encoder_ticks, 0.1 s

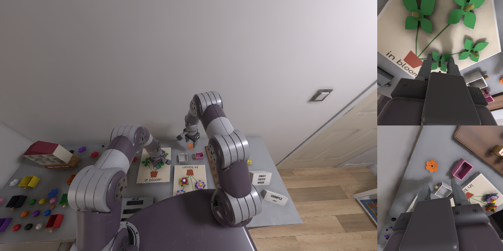R joints -1 44 25 85 0 27 59, 480 -185 110, -1 0 -100, -85 -52 1, 53. L joints -22 46 42 74 -1 18 52, 429 44 36, 1 0 -100, 51 -86 0, 39. Torso joints 820. Base. Head -17 50. Camera 17 -24 872, 61 -19 -77, -30 -96 0
2041,2548,2329,3019,2047,2350,2722,53,1802,2567,2524,2891,2042,2252,2645,39,820,0,0,2048,1852,2615

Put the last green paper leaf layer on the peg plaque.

2041,2548,2329,3019,2047,2350,2722,53,1802,2567,2523,2891,2042,2253,2645,58,820,0,0,2048,1853,2615
